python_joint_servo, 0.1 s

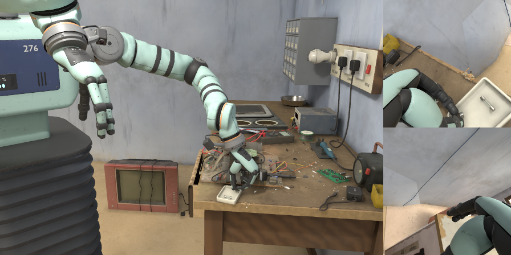R joints 122 36 -93 101 -129 87 -111, 505 32 288, 0 0 -100, 100 0 0, 81, tips 13 -10 103, 18 89 104, 3 90 105. L joints 20 74 -32 105 65 -75 89, 445 430 13, -17 -10 -98, -85 -49 19, 0, tips 12 -23 104, 17 -33 97, 5 -34 54. Torso joints 226. Camera 972 -134 422, -76 58 -30, 61 79 -1
right.servo_j([2.123, 0.636, -1.624, 1.760, -2.255, 1.515, -1.930])
right.gripper.move(0.081)
right.move_thumb(0.013, -0.010, 0.103)
right.move_index(0.018, 0.089, 0.104)
right.move_middle(0.003, 0.090, 0.105)
left.servo_j([0.350, 1.296, -0.550, 1.833, 1.142, -1.311, 1.561])
left.gripper.move(0.000)
left.move_thumb(0.012, -0.023, 0.104)
left.move_index(0.017, -0.033, 0.097)
left.move_middle(0.005, -0.034, 0.054)
torso.move(0.226)

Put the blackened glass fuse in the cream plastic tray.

left.move_thumb(0.014, -0.035, 0.100)
left.move_index(0.017, -0.025, 0.091)
